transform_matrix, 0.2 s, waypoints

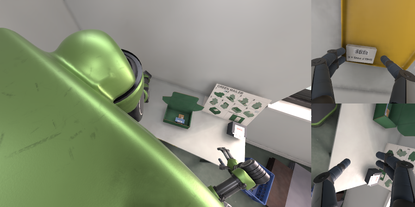R 428 -199 197, 33 48 -82, 47 67 58, 60, tips 0 -39 145, 12 38 147, -12 38 146. L 386 693 36, 7 4 -100, -56 83 0, 84, tips 0 51 145, 12 -50 146, -12 -50 147. Base. Head 52 62. Camera 73 53 973, 29 37 -88, 79 -61 0
right matrix: -0.821 0.468 0.326 0.428 0.570 0.669 0.477 -0.199 0.005 0.578 -0.816 0.197; gripper: 0.060; thumb: 0.000 -0.039 0.145; index: 0.012 0.038 0.147; middle: -0.012 0.038 0.146
left matrix: -0.826 -0.560 0.066 0.386 -0.559 0.828 0.039 0.693 -0.077 -0.004 -0.997 0.036; gripper: 0.084; thumb: 0.000 0.051 0.145; index: 0.012 -0.050 0.146; middle: -0.012 -0.050 0.147
base: 0.000 0.000 0.000
head: 0.911 1.083

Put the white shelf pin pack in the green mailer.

right matrix: -0.821 0.468 0.327 0.428 0.570 0.668 0.478 -0.199 0.005 0.579 -0.815 0.197; thumb: 0.000 -0.040 0.145
left matrix: -0.826 -0.561 0.064 0.382 -0.559 0.828 0.038 0.698 -0.074 -0.004 -0.997 0.030; thumb: 0.000 0.052 0.145; index: 0.012 -0.049 0.147; middle: -0.012 -0.049 0.147
